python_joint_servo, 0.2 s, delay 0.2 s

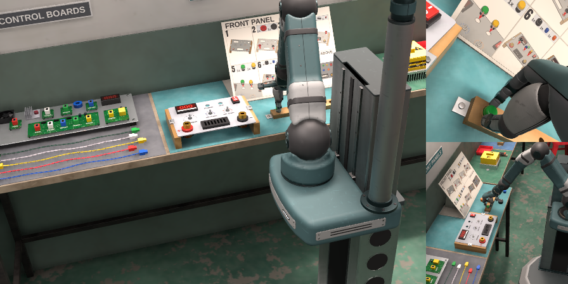R joints 102 33 116 -6 0, -42 -536 37, 0 0 -100, -22 -98 0, 3, tips 15 34 124, 16 62 126, 7 44 66. Torso joints 587. Base. Camera 537 1176 1117, -16 -81 -56, -97 23 -6
arm.servo_j([1.786, 0.584, 2.019, -0.105, 0.004])
arm.gripper.move(0.003)
arm.move_thumb(0.015, 0.034, 0.124)
arm.move_index(0.016, 0.062, 0.126)
arm.move_middle(0.007, 0.044, 0.066)
torso.move(0.587)
base.move(0.000, 0.000, 0.000)

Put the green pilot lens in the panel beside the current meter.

arm.servo_j([1.771, 0.495, 2.016, -0.013, 0.002])
arm.gripper.move(0.000)
arm.move_thumb(0.017, 0.051, 0.118)
arm.move_index(0.019, 0.042, 0.119)
arm.move_middle(0.007, 0.044, 0.063)
